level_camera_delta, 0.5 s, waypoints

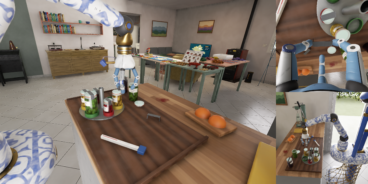R -53 219 583, 1 100 -1, 14 1 99, 57, tips 0 -36 146, 33 20 147, -29 17 146. Base. Camera 366, 1 38 93, 100 -3 0

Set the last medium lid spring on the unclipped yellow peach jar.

R468510566501473501498t500501500i498498500m500500500 B500500500
